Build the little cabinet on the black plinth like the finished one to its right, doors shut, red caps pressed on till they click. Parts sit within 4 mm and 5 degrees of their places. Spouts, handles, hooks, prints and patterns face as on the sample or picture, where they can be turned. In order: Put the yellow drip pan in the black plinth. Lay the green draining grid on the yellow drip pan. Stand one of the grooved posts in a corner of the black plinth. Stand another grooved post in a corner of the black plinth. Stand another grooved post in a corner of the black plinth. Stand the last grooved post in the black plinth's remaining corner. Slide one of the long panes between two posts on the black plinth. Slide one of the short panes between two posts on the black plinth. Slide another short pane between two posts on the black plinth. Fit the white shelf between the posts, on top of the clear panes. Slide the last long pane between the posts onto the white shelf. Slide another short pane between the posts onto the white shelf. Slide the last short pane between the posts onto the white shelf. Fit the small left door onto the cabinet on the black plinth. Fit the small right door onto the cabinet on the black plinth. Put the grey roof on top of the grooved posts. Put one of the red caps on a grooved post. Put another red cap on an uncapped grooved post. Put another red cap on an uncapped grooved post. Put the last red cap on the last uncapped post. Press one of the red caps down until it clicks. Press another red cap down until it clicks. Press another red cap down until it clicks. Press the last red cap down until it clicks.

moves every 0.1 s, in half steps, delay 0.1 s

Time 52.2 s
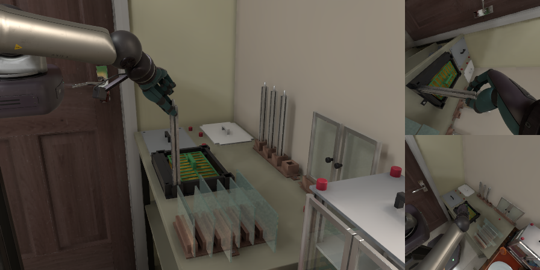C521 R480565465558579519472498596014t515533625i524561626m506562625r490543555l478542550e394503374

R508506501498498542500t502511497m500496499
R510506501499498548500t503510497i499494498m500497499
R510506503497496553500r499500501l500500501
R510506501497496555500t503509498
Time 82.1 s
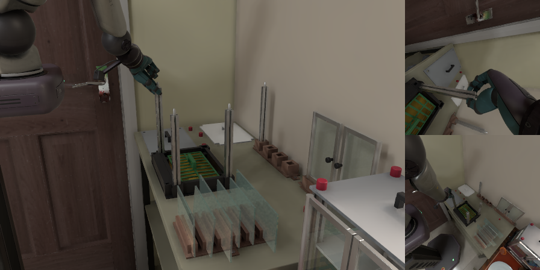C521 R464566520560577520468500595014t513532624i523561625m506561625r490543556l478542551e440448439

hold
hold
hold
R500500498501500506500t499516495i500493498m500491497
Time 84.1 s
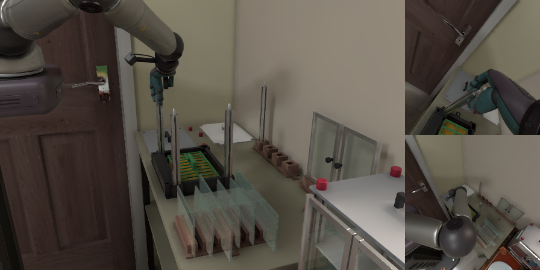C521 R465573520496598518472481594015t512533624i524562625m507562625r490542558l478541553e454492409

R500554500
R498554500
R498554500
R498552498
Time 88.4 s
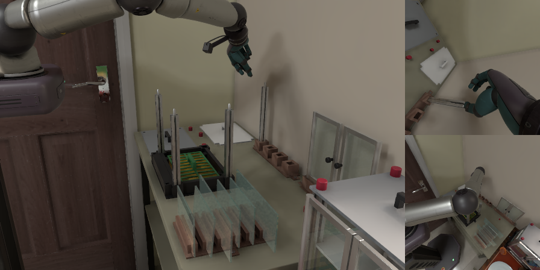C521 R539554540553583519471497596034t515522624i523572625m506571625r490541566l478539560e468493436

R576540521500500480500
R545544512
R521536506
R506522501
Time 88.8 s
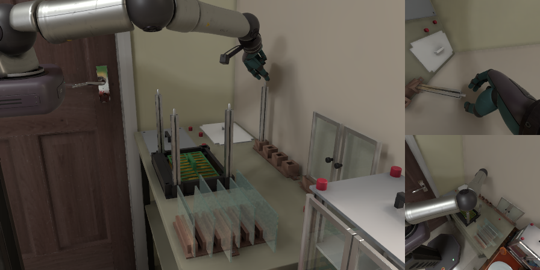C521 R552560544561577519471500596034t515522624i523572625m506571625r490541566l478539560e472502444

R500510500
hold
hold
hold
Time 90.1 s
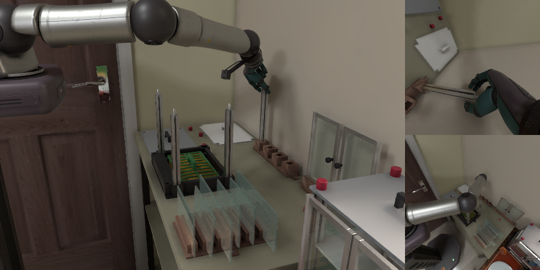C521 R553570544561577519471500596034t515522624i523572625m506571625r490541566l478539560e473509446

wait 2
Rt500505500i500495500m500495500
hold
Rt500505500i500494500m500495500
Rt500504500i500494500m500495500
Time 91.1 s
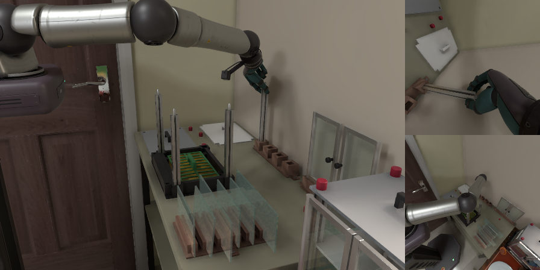C521 R553571544561577519471500596017t515530625i524562626m506562626r490541566l478539560e473510446

Rt501509497i499496498m500497498r500500499l500500499
Rt502517495i499493497m500494497r500500497l501500497
Rt502522493i498490496m500491496
Rt502520493r500500497l501501497
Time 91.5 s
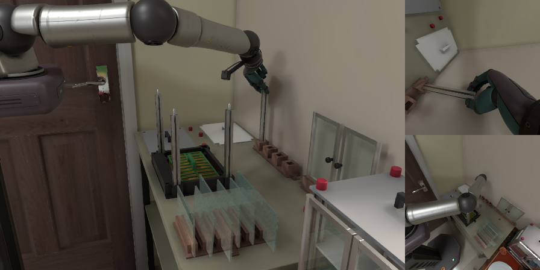C521 R553571544561577519471500596015t515531624i524561626m506561625r490541565l479539559e473510446

Rt502520493i498488496m499490496r500500497l501501497
hold
R498492500r499500497l500500498
R498480500
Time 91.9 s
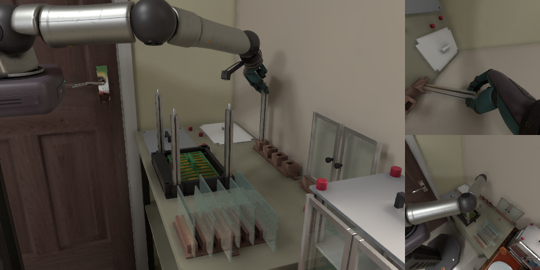C521 R553571544561577519471500596014t515532624i523561626m506560625r491541561l480540555e473510446

R498460500r500501497l500500498
R498438498
R489422495
R475414492t501520493r499501498l500501499
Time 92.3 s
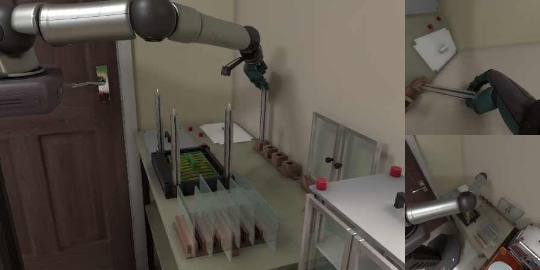C521 R553566544561577519471500596014t515532624i523560626m506560625r490541558l479540553e473507446

R451422487e480434464
R418444480e473428446
R389468472r500501499l500501499e463424433
R368486466500502500500
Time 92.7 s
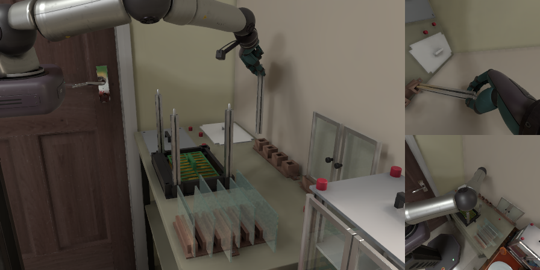C521 R547554543561577519471500596014t515532624i523560626m506560625r490542556l478541552e470496441

R360494465
R356500464
R356500464
R358500465
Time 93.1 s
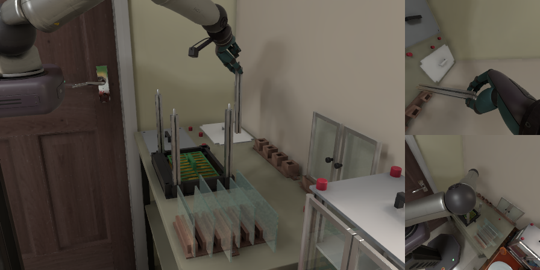C521 R527552538562576518472500596014t515532624i523560626m506560625r490543556l478542551e462481431

R370510468
R391528472
R422542479
R455544488
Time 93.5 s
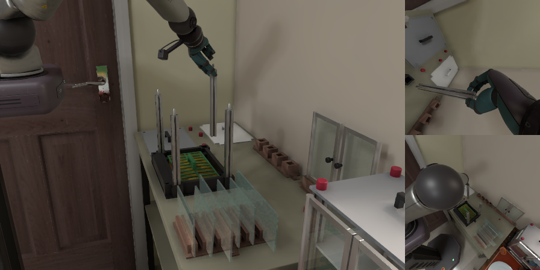C521 R506554533562576518472500596014t515532624i523560626m506560625r490543556l478542551e452465430

R479536494
hold
hold
hold
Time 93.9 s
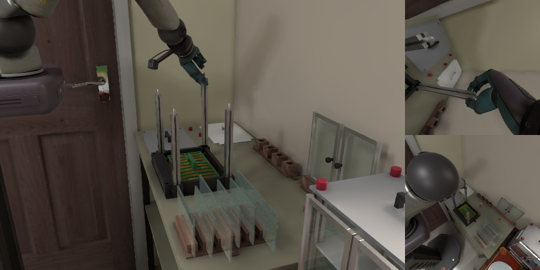C521 R501560531562577518472500596014t515532624i523560626m506560625r490543556l478542551e452462433

hold
hold
R496504498502494500500
R496508498502490500500
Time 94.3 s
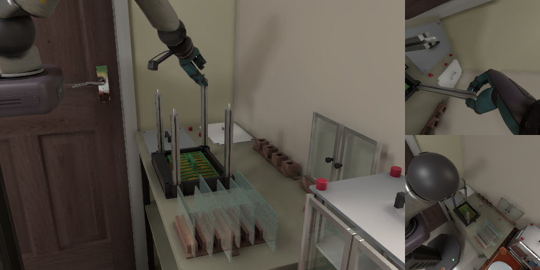C521 R500561531562577518472500596014t515532624i523560626m506560625r490543556l478542551e452462433

R498514498502490498500
R500516496
R498518498
R498516500
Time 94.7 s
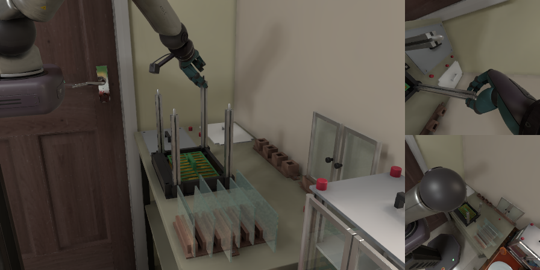C521 R500563531561576521467500594014t515532624i523560626m506560625r490543556l478542551e454468429

R496512500
hold
hold
hold
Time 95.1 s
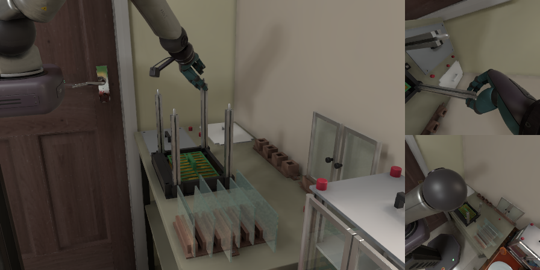C521 R500565531561576522467500594013t515532624i523560626m506560625r490543556l478542551e455469430

hold
R500500498501500506500t502516495i499491497m500492496
R500502498499500512500t502513496i499492497m500494497
R504502498498502524500t501511497i499493498m500495498
R504504500497502534500t501510497i499494498
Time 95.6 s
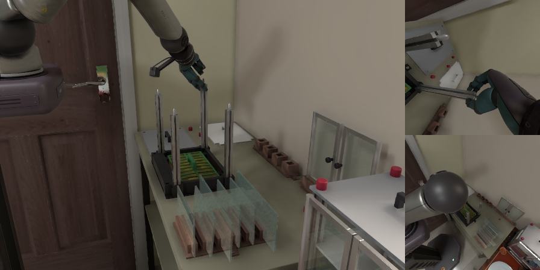C521 R500565531560577522467499594014t515531624i524560626m506560625r490543556l478542551e456471428

R506504499498500544500t501509498m500496499
R506504499499500550500t501508498i499495499
R506504497499498552500m499497499r500500501l500500501
R506506499499498554500
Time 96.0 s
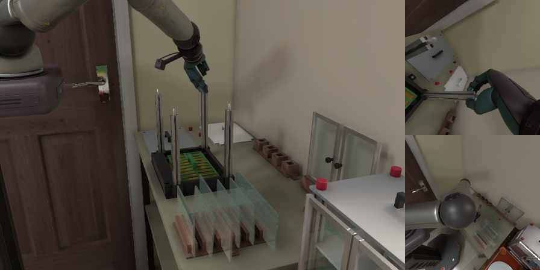C521 R501566531543588520468494595015t514531624i524560626m507560625r490543556l478542551e459485421

R506506499499496554500t502507498r500500501
R506510499499496554500i500495498r500500501
R506516499499494550500t503507499l501499501
R504524500498496544500r500500501
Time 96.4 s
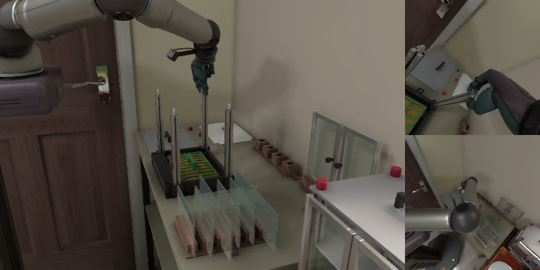C521 R501567531516597520470486594015t514531624i524560626m506561625r490543557l478542552e463497422

R502538502499496532500t503507499
R500548500
R498552500
R498554498t501506499i499495499l500500501
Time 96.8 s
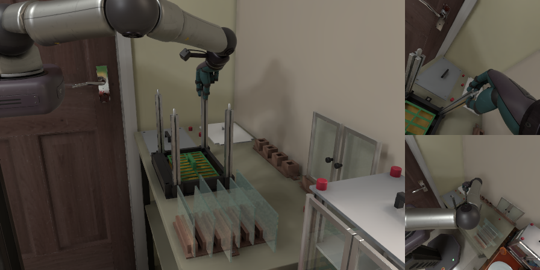C521 R501571531496598520471480594015t514531624i524561626m506561625r490542558l478541553e467504426

R498562500e507542507
R498564500
R498562500
R498560500
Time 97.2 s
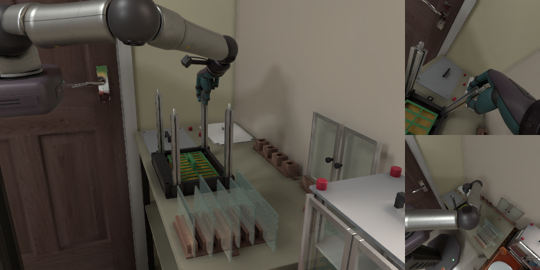C521 R501576531495598520472480594014t514533624i525562626m506562625r490542558l478541553e467508426

R498558500
R498554500
R496544500
hold
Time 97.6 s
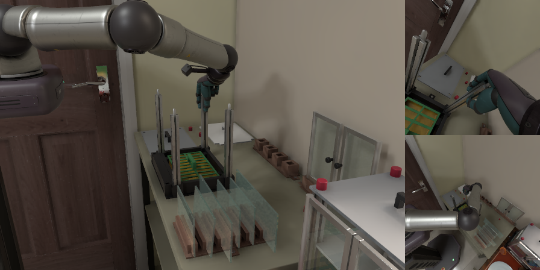C521 R501582531495598520472480594014t514533624i525562626m506562625r490542558l478541553e468512427

hold
R498532500
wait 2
Rt501502499i499497499m500498499
Rt500499500i500499500m500499500
Rt500498500i500502500m500502500
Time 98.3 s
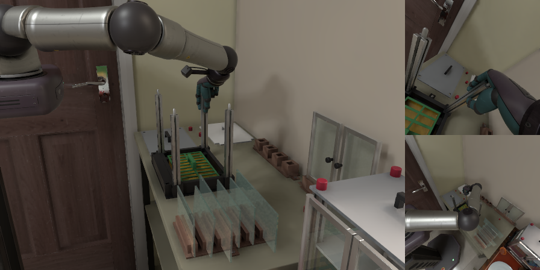C521 R501583531495598520472480594014t514533623i525562626m506563625r490542558l478541553e468512427

Rt500495501i500504500m500504500
Rt500490501i500511499m500509500r500500502l500500501
Rt501491501i500510499m500508500r500500503l501498503
Rt501495501i499508499m500504500r500498505
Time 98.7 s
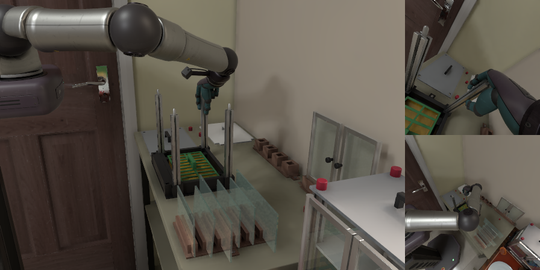C521 R501583531495598521472479594029t513526624i525571626m506570625r490542559l478541554e468513427

Ri498503499r500498504l501499503
Rt501500500i499500499r500498503
Ri500497500r500500502l500500502
R496520500i500497501r500500502l500500502
R496510500i500497501
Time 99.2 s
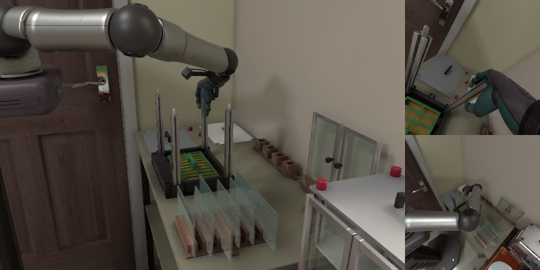C521 R502583531495598521472478593035t515523624i523574625m506572625r490540564l479539558e468513427

R496488500
R496460500
R496426500
R496392500e494436497
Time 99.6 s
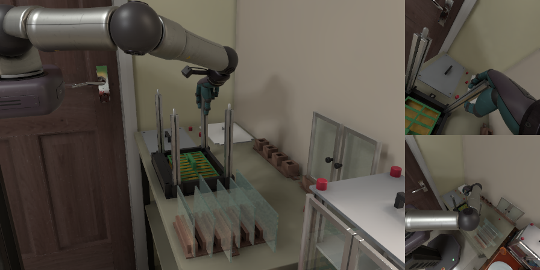C521 R501582531495598520472480594034t515523624i523571626m506572625r490540566l479539559e467512426

R496378498e489432493
R498382498e489440495
R498402498
R496428500
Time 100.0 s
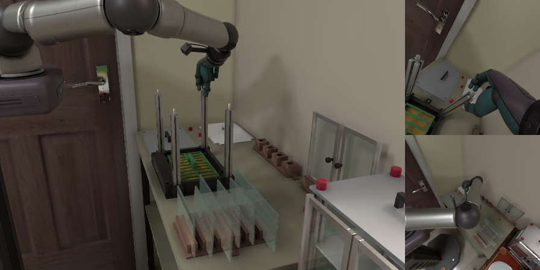C521 R501565531495598519471480594034t515523624i523571626m506572625r490540566l479539559e466501425

R496454500
hold
hold
hold
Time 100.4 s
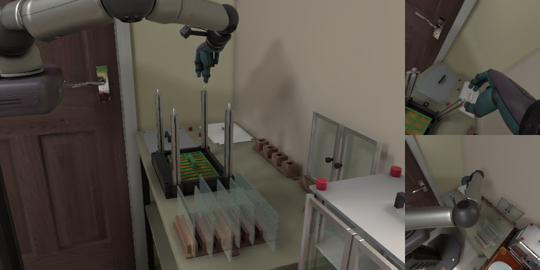C521 R501555531495598519472480594034t515523624i523571626m506572625r490540566l479539559e465496425

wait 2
Rt500496501i500505501m500502501r500500501
Rt500486502i500516502m500510502r500499514l501498505
Rt500475501i498523501m499520502r498510539l501501526
Rt500472498i498527497m498526500r496545552l497524546
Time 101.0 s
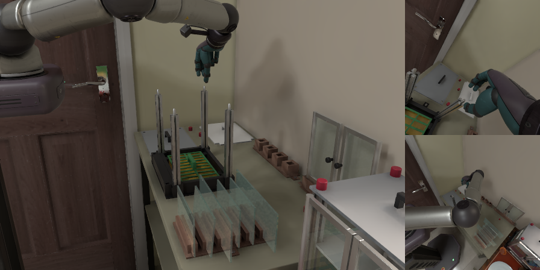C521 R501555531495598519472480594044t515517626i524578627m506575626r490539570l479538561e465496425

Rt500479497m498520499r497560539l491559538
Rm499514497r500548514l492559515
Rm500507498r501526500l496538494
Rr500512498l501512495
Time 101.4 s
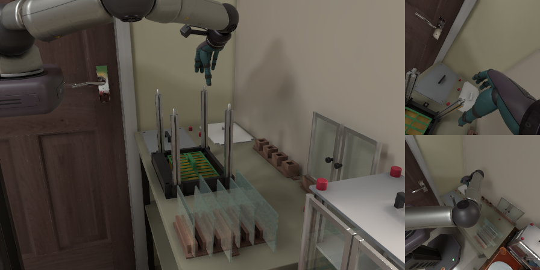C521 R501555531495598519472480594096t515489623i522605624m504603626r487595624l472590609e465496425

R498496498t500505501i499493501m500494500r500497499l501493503
R498486496t500516501i499484501m500487500r500490499l501489504
R499474492500502500500t500515501i500486501m500487500r500490499l500490504
R504466476500504500500t500512500i500489500m500488500r500489500l500488501
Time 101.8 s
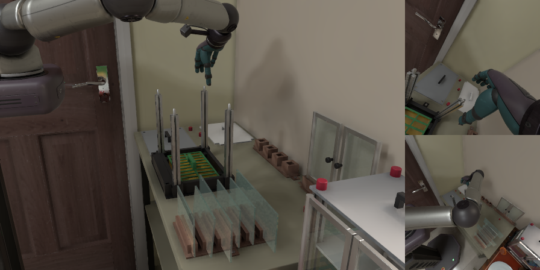C521 R501555531495598519472480594088t515495624i521596626m504599625r488598622l472592608e465496425

R510466457498510500500t500512500i500489500m500488500r500488500l500488500
R517482430498520500500t500513500i500489500m500488500r500488500l500490499
R522500410498530500500t500511500i500489500m500488500r500488500l500490500
R526516393498540498500t500510500i500488500m500488500r500488500l500488500
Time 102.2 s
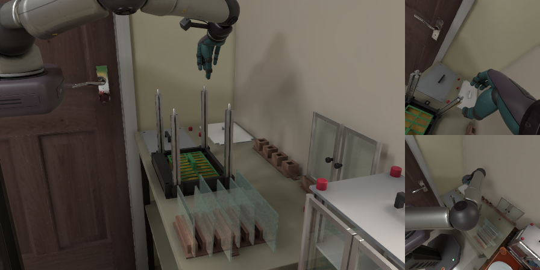C521 R503550526496598519476481595054t515512624i521581626m504583625r488584622l473577609e462492421

R527524385496544498500t500509500i500487500m500488500r500488500l500490500e440484421
R527528383496548500500t500510500i500488500m500488500r500488500
R529530383496548500500t500510500i500494500m500495500r500495500l500498500
R529530383496550500500t500504500i500497500m500495500r500495500
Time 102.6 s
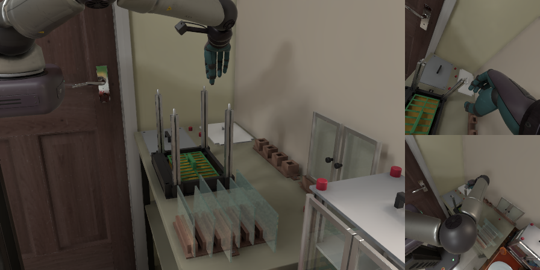C521 R507553508500598518498482598027t515524625i521565626m504567625r487568622l472565609e453490409

R529530381494550501500t500504500r500496500
R529528381494550501500t500503499i500497499m500499500
R527528383494550501500t500502500i500499500m500499500
R529530383496550502500t500501500
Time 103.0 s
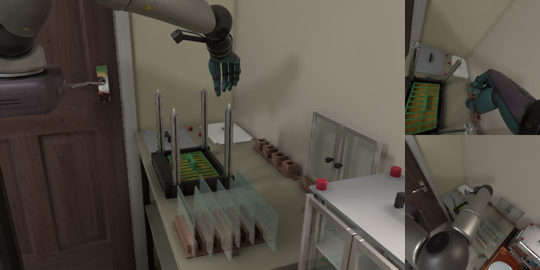C521 R513558490504599515525485596016t515531624i521562626m504563625r487563622l472565609e443486400

R529528383496550502500i500501500
R529528383496550502500
R529528383496550502500e464482483
R531532379494550501500
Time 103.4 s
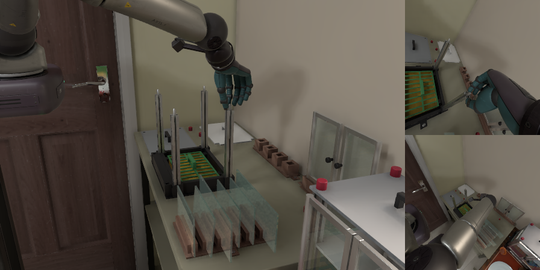C521 R518563472506599512550487586017t515531624i522565626m504562625r488562622l472565609e435482396

R539542362492552501500i497488498
R535536378496550502500i499495499
R529532385496550502500
R526542391496550502500i500499500
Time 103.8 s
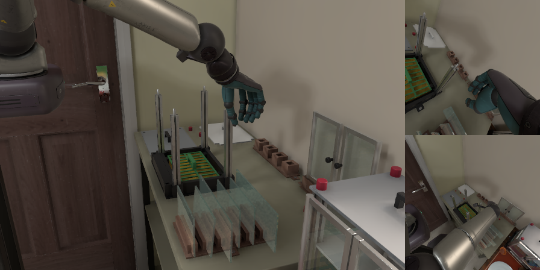C521 R523568452507599507571490569016t515532624i521563625m504562625r488562622l472565609e431479394

R524554397496550502500
R524574409496548504500
R519588426496546504500
R513598447498540502500
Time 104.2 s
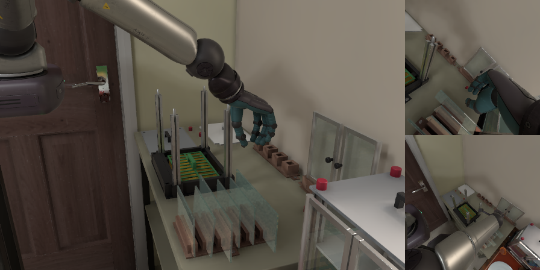C521 R528576435507600504588492548015t515532624i521562625m504562625r488562622l472565609e432477395

R507596463498530502500
R502582480498518500500
R499560490498510500500
R498536498
